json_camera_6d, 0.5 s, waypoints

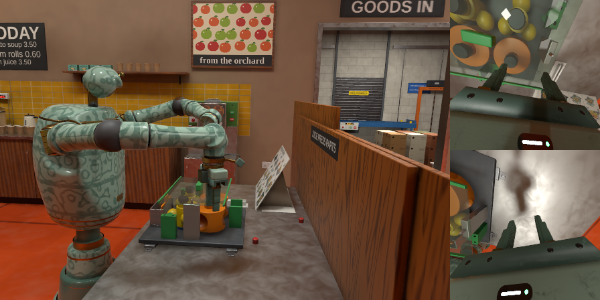R -38 170 1008, -2 99 16, 43 16 -89, 40. L -61 75 1424, -1 99 17, 9 -17 98, 72. Base. Camera 1418, 2 -99 -17
{"right": {"position": [-0.038, 0.170, 1.008], "rotation": [0.904, -0.048, 0.424, 0.426, 0.156, -0.891], "gripper": 0.040}, "left": {"position": [-0.061, 0.075, 1.424], "rotation": [-0.996, -0.023, 0.086, 0.089, -0.171, 0.981], "gripper": 0.072}, "base": [0.000, 0.000, 0.000]}

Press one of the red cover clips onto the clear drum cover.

{"right": {"position": [-0.007, 0.175, 1.049], "rotation": [0.997, 0.035, -0.071, -0.075, 0.158, -0.985], "gripper": 0.044}, "left": {"position": [-0.060, 0.074, 1.426], "rotation": [-0.996, -0.022, 0.086, 0.089, -0.174, 0.981], "gripper": 0.072}, "base": [0.000, 0.000, 0.000]}
